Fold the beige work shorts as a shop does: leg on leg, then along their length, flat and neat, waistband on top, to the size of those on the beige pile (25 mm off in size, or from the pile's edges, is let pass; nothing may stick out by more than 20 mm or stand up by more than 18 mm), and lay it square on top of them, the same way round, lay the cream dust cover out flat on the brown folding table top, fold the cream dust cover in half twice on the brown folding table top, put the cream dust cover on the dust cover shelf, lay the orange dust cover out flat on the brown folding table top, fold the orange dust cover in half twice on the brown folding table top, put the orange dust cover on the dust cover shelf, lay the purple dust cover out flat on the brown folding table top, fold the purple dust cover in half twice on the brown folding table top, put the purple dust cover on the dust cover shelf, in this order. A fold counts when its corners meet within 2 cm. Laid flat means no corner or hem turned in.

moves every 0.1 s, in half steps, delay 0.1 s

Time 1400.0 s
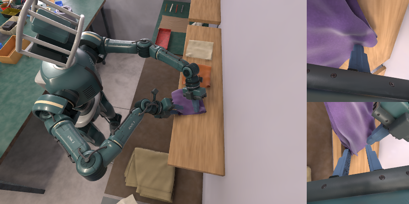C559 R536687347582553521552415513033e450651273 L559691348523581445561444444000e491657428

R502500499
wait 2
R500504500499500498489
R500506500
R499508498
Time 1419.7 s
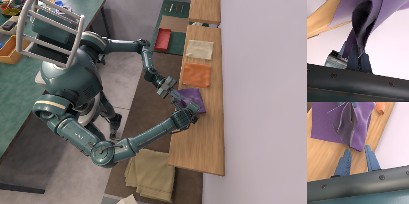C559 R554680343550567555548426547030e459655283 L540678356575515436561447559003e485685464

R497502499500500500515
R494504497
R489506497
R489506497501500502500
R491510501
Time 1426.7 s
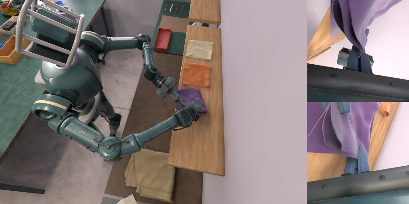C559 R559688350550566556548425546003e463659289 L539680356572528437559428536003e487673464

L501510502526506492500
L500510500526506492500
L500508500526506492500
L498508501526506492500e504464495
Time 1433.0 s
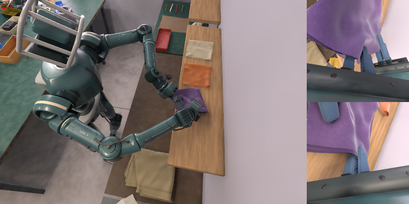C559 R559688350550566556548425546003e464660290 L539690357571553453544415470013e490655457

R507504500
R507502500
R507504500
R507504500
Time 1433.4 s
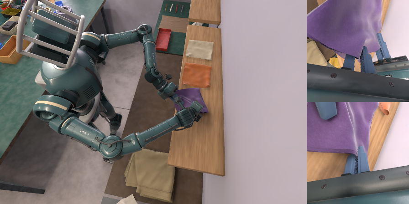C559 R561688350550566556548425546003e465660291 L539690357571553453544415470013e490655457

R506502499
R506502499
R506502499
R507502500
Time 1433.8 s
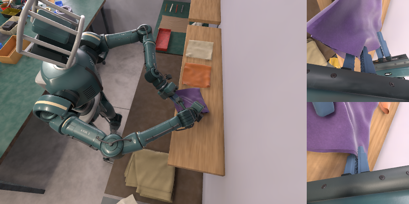C559 R562689350550566556548425546003e465661293 L539690357571553453544415470013e490655457

R507502500
R506502499
R505502497
hold
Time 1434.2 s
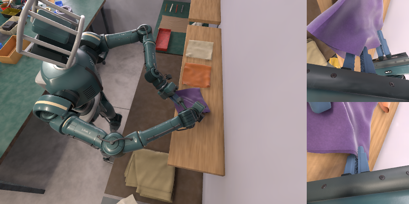C559 R563689350550566556548425546003e466661294 L539690357571553453544415470013e490655457

R503500501
hold
R502500499
hold
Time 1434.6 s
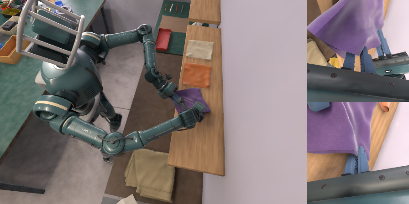C559 R564689350550566556548425546003e466661294 L539690357571553453544415470013e490655457

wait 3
L497502502
L493500504
L487498510
L482498513
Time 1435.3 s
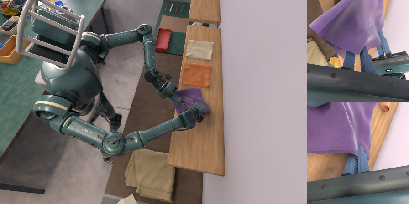C559 R564690349550566556548425546003e466661294 L538690358570554453545416470013e490655458

L480496514
L479496512
L480498514
L483498514
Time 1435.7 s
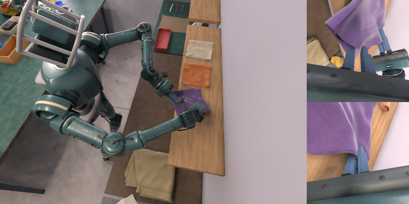C559 R564690349550566556548425546003e466661294 L533689361570554454545416470013e489655461

L487492514501502506500
L493484511504504511500
L496480509504506511500
L497480506503506510500
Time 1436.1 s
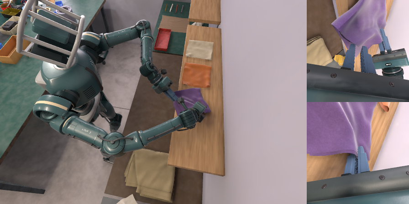C559 R564689350550566556548425546003e466661294 L531686363566559453549419467013e487652464

L498480508504504511500e494474506
L499478505504504511500
L501482502506508515500
L504488500508510518500
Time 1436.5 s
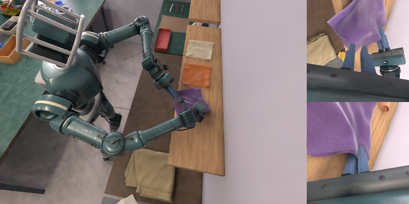C559 R564689350550566556548425546003e466661294 L531682364558566452555425462013e486647465

L512492497507508517500
L518494494506506515500
L520496495505506513500
L521498497504506511500
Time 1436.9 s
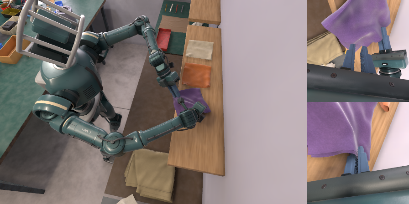C559 R564690349550566556548425546003e466661294 L534680364547575453561434456013e487646462

L520500495503504510500
L520500495502504508500
L520500495504504507500
L516500495504502507500
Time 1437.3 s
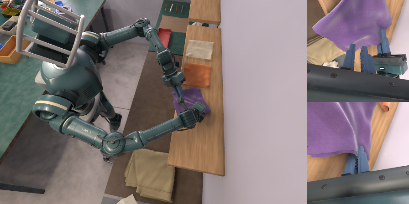C559 R564689350550566556548425546003e466661294 L539680363540579453564440452013e488646458

L511500496
L510502497501502502500
hold
hold
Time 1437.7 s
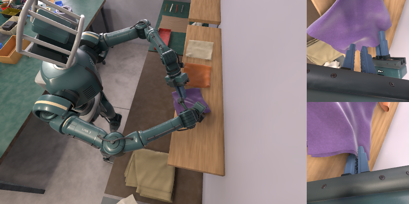C559 R564689350550566556548425546003e466661294 L541680362537580454564442451013e489647455

hold
R498498501500502500515
R497496499500502500508
R495494499
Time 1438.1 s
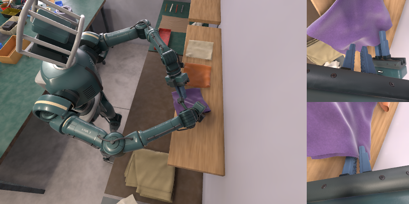C559 R563689349550566555548425546011e466660294 L541680362538580454564441451013e489647455

R490496499500502500500
R487498498500504500500
R486498496502506499500
R487500498e489492481
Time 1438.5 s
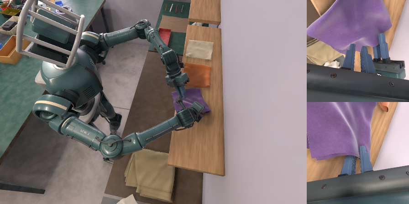C559 R561688349553566554549425544011e464660290 L541680362538580454564441451013e489647455

R487500498499504498500
R487498498499504498500
R489500497
R489500497502504499500
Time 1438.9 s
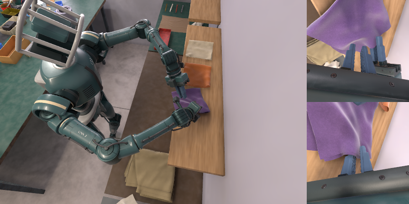C559 R558688348554565553549424543011e462658286 L541680362538580454564441451013e489646455

R486500496
R486498496499504498500
R487500498499504498500
R489502497502504499500
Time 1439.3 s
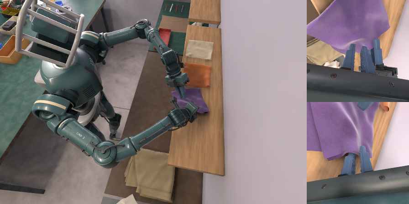C559 R555688348557565551550424541011e459657283 L541680362538580454564441451013e489646455

R487502498502504499500
R486500496500506500500
R487500498499506498500
R490500499499504498500
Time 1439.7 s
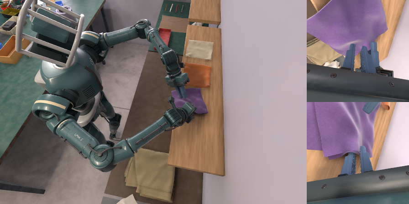C559 R553688347559564549551423539011e457656280 L541680362538580454564441451013e489646455

R492500498
R492500498500502500500
hold
hold
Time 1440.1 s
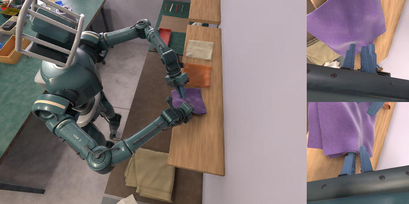C559 R551688347560564548551423538011e456656279 L541680362538580454564441451013e489646455

hold
L506500499499502503497
L515500498498504504506
L524502498498508504500
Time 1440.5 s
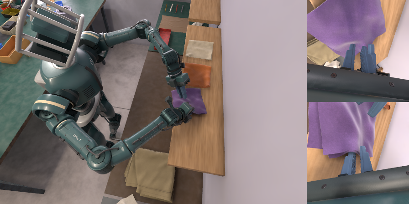C559 R551688347560564548551423538011e456656279 L542680362536581453565442450009e489647455

L529504497497512506497
L530506496495512507500
L532506495495512507497
L532510495497512506500
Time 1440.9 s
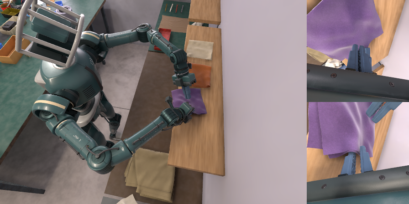C559 R551688347560564548551423538011e456656279 L549681361527581447563444446000e491651450

L531510494498508504500
L531512489499504503500
L530512487
L526516485
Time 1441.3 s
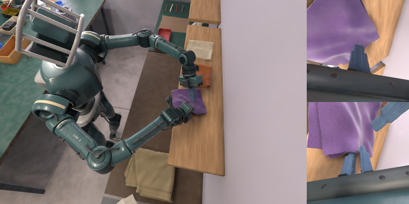C559 R551688347560564548551423538011e456656279 L556684360522581446562445444000e492653442

L523518484
L515522489
L506524494
L501520502
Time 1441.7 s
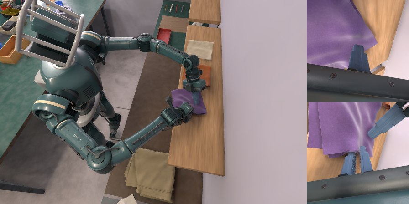C559 R551688347560564548551423538011e456656279 L559689357523581446562445444000e492656438

L501514502
hold
L499502498
hold
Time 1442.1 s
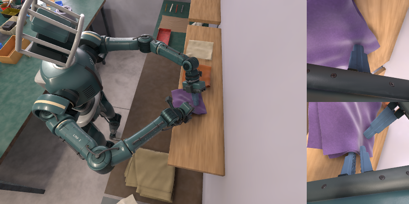C559 R551688347560564548551423538011e456656279 L559690357523581446562445444000e492657438

hold
L501500502
L501502502
L500506500
L500506500
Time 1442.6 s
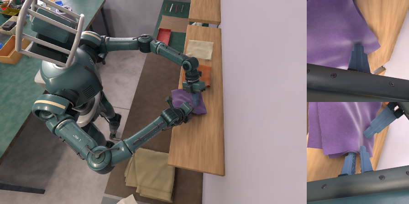C559 R551688347560564548551423538011e456656279 L559691357523581446562445444000e492657438

L500506500
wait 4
L500504500
hold
hold
R497500499502502499500
R495500499
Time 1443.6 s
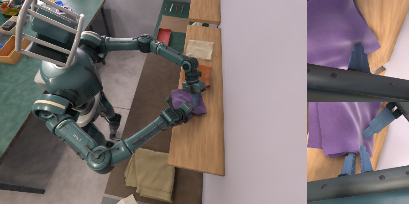C559 R551688347561563548551423538011e456656278 L559691357523581446562445444000e492658438

R491502496500502500500e491492492
R491502496499504498500e491488492
R490500499501504497500
R490500499502504499500
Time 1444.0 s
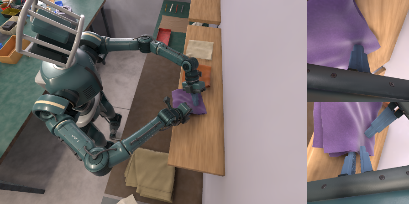C559 R549689346563562547551422536011e454654276 L559691357523581446562445444000e492658438

R489502497500504500500
R489500497500504500500
R489500497501504497500
R489500497
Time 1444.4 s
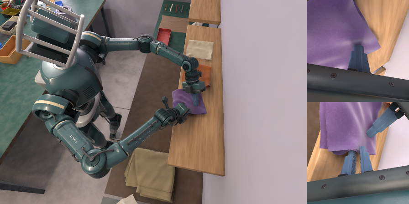C559 R546689346565562545551421534011e452654274 L559691357523581446562445444000e492658438

R489502497500502500500
R489502497500504500500
R488502500
R490500499500502500500
